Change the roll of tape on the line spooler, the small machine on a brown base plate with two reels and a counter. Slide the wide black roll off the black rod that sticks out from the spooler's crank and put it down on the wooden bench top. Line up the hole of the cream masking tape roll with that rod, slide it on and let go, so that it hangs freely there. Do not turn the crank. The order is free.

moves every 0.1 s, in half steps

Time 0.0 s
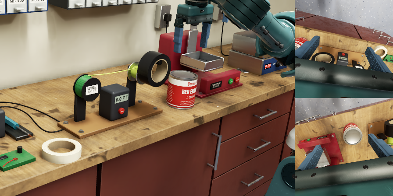C521 R568581659499600500429499429110e637528688 L541588581500600500429500429110e559542508

hold
Le488518499
Le470544502
Le460560504
Le460562509
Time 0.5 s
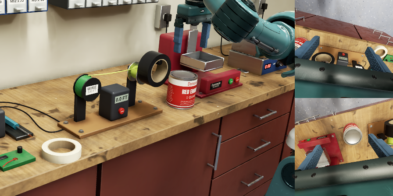C521 R568581659499600500429499429110e637528688 L541588581500600500429500429110e554549508

Le467554510
Le473546512
Le479536512
Le483530510
Le486524508
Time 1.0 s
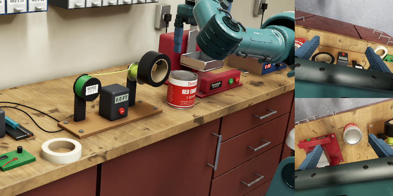C521 R568581659499600500429499429110e637529688 L541588580500600500430500429110e547560511

hold
Le492514506
hold
Le493512505
hold
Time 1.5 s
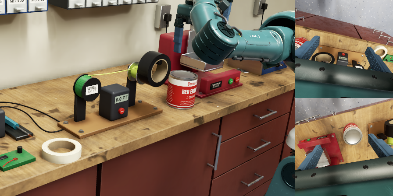C521 R568581659499600500429500429110e637528689 L541588580500600500430500429110e545564512

Le493512505
L500512511504496498460
L500536529514488496460
L498552545522482495460
L497562552525478493460
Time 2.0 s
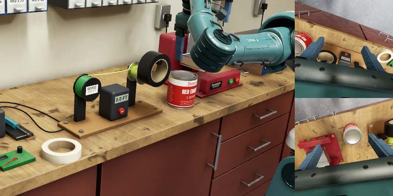C521 R568581659499600500429499429110e637528688 L540595587503599510437510423085e545569512

L496564554528476494460
L497562552530474493465
L495556548531474495500
L493552543529476496500
L491548539529476496500
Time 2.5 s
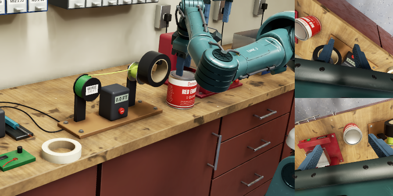C521 R568581659499600500429499429110e637528688 L539610599502593536456533417045e548580509

L492546536530476493500e527548482
L491542535530476493500
L490538531530474493500
L490536526530474493500
L491534524528476494500
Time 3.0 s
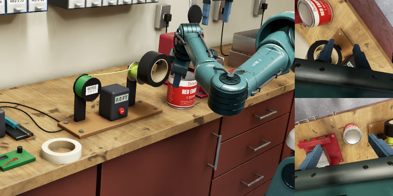C521 R568581659499600500429499429110e637529688 L537620607498582557476555420045e556592505

L490530522528476494500
L490526522530476493500
L491524519530476493500
L490522517528476494500
L492520517528476494500
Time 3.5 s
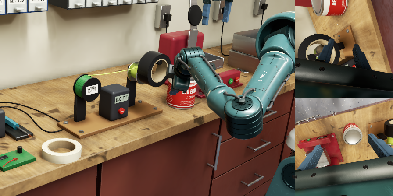C521 R568581659499600500429499429110e637529688 L534627613486563576497577436045e567605502

L492518517529476492500
L493514514529476492500
L493512514529474492500
L497510512527474492500e557546510
L498508514527476492500e556542512
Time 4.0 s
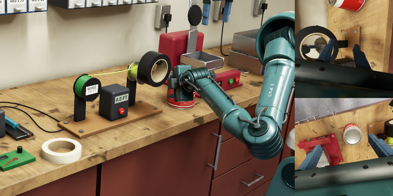C521 R568581659499600500429499429110e637529688 L532630616471544585515590459045e581618504

L499506513527476492500e560548522
L499504513529476492500e569558533
L499500513529476492500
L500500515528476490500
L500498515528476490500
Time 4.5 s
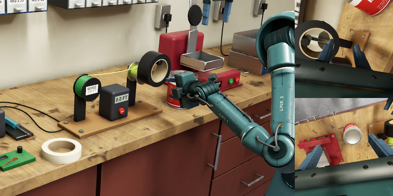C521 R568581659499600500429500429110e637528688 L532631620455524586529595488045e599632513

L499498513527476492500
L499496513527474492500
L499496512526474490500
L496496511529476492500
L493496510529476492500
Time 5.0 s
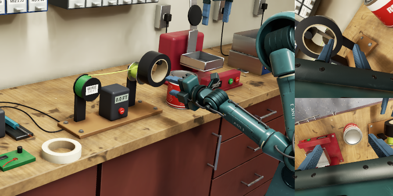C521 R568581659499600500429500429110e637528688 L531630623438507578535592520045e619642531

L492498508525476493500
L493496505519480494500
L495498502514488496500
hold
hold
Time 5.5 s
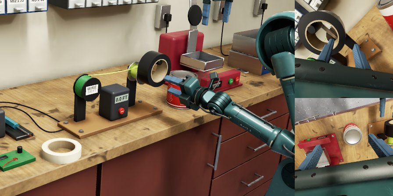C521 R568581659499600500429500429110e637528688 L530629624429500570535587536045e629644543

L500500500500500500500
hold
L492496506
L477490512
L467488519e463518525
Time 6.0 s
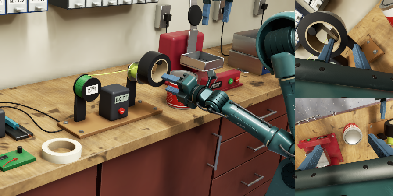C521 R568581659499600500429499429110e637528688 L527628625429500570535587536045e627645545

L467492524e460518522
L471496524e466514526
L474498525e474512531
L480500520e482508523
hold
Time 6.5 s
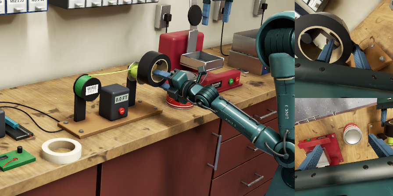C521 R568581659499600500429499429110e637528688 L520627631429500570535587536045e619649552

hold
hold
L500500500500500500460
L500500500500500500460
L500500500500500500460
L500500500500500500464
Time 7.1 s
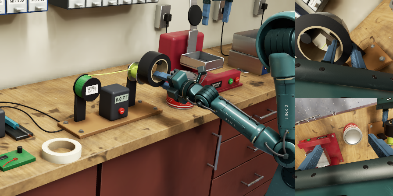C521 R568581659499600500429499429110e637528689 L520627631429500570535587536027e619649552

hold
hold
hold
hold
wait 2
L513484490
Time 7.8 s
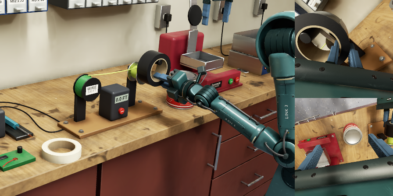C521 R568581659499600500429499429110e637528688 L520627631429500570535586536020e619649552

L527474477e522492480
L542480462e535482456
L552494455e549472437
L568504470502500504500e560464438
L579510496503504507500e560460447
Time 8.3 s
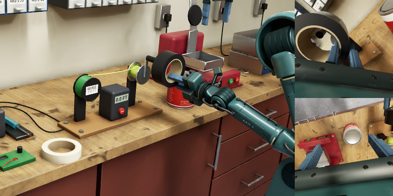C521 R568581659499600500429500429110e637528688 L534625623429499570534587536020e629643541

L583512529505510515500e531468451
L577512551506516524500
L552508562497520528500
L521500563485522526500
L494492562476522519500
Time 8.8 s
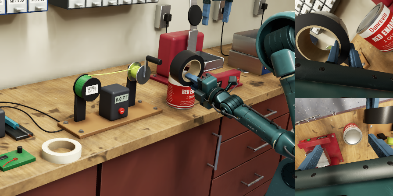C521 R568581659499600500429500429110e637528688 L547626635440488579522593531020e626641533

L479490555470518516500
L468488551465514511500
L466488546464512507500
L463486540463510505500e409524551
L462486537462508504500e398516552
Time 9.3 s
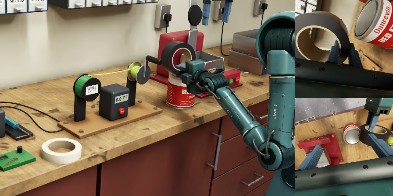C521 R568581659499600500429499429110e637528688 L539623649452513587516599494020e606649544

L461488535461506502500
L462490532462506499500
L464490531462506497500
L464490531461504495500
L465490529461504495500
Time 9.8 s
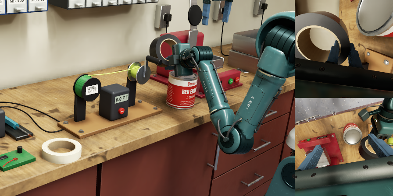C521 R568581659499600500429500429110e637528688 L529621657457543579517590460020e580648562

L466492528463504495500
L469492525464504492500
L472492526463504490500
L472494526463504490500
L474496525463504490500
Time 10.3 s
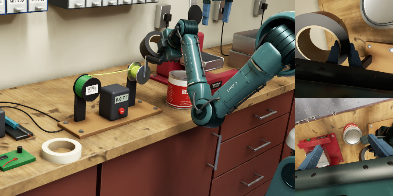C521 R568581659499600500429500429110e637528688 L521621664465571561522569431020e560636580

L477498523465504489500
L479498522466504487500
L481502522466504487500
L484506523466504487500
L486512522467504484500
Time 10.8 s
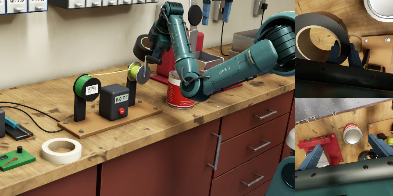C521 R568581659499600500429500429110e637528688 L516622670477591535525540412020e550621596

L489520520466504482500
L492530521468504481500
L494544522468502481500
L498568521472502482500
L503590516476502485500
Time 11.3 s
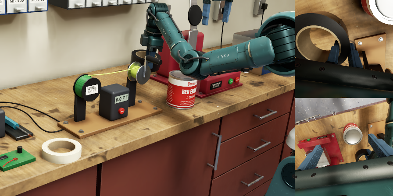C521 R568581659499600500429500429110e637528688 L514635676495600507527508404020e550607609

L503602512484502488500
L503598507490500493500
L501580502
L501560502500500500500
L500546500
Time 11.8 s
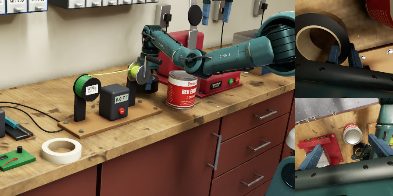C521 R568581659499600500429500429110e637528688 L515656677499600499527500404020e553607613

L500538500
L500522500
hold
hold
L500498500
L500500500500500500523
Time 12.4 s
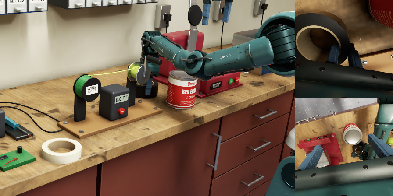C521 R568581659499600500429499429110e637528688 L515660677499600500527500404020e554608613

hold
hold
hold
hold
hold
L500496500
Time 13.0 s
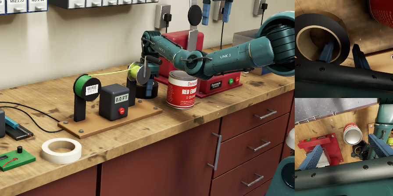C521 R568581659499600500429499429110e637528688 L515660677499600500527500404043e554608614

L500472500
L500442500500498500500
L499416498502492499500
L497406493501482497500e481474496
L492400482501474497500
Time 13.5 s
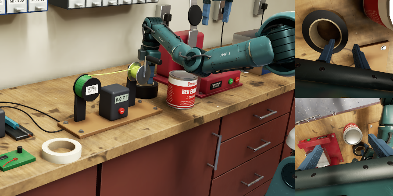C521 R568581659499600500429499429110e637528688 L515645677500600501532501405043e552605613

L486396473500470496506
L482398464500470496500e462460479
L481402456499472494500e434436450
L477410443498470495500e421422426
L476414430497468493500e429418418
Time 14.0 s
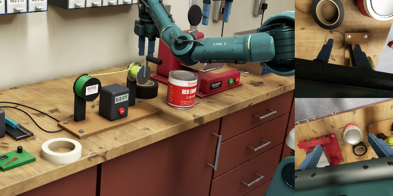C521 R568581659499600500429499429110e637528688 L511621668503600501553499415049e539591604

L478424420497468493500e440424415
L477432414497466493500e451432410
L478446405497464493500e461448408
L479460398497462493500e470460402
L480476395498462495500e476466391
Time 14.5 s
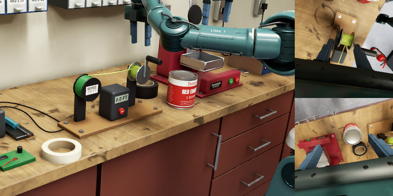C521 R568581659499600500429499429110e637528689 L505603646508600499576493436049e527576580

Re499502498 L481494393498462496500e486474384
L481512393499462498500e496478382
L479526393499464498500e505488384
L476538397502466499500e510504395
L473544400503466501500e518514402
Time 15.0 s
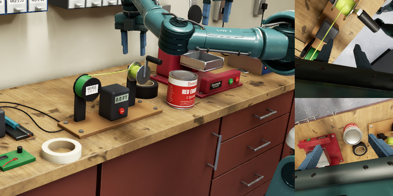C521 R568581659499600500429500429110e637528689 L499606616510599502594491468049e526572550

L471550406503468503500
L470554408503470503500
L467558410503472503500
L463560411503474503500
L461560412504476505500
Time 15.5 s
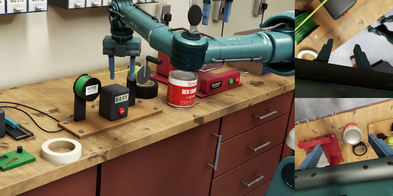C521 R568581659499600500429499429110e637528688 L491620592506599508600494493049e533576529

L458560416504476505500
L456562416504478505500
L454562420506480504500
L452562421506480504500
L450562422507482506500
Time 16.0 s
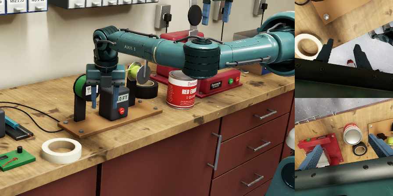C521 R568581659499600500429499429110e637528688 L480637571501599514599497513049e540576519

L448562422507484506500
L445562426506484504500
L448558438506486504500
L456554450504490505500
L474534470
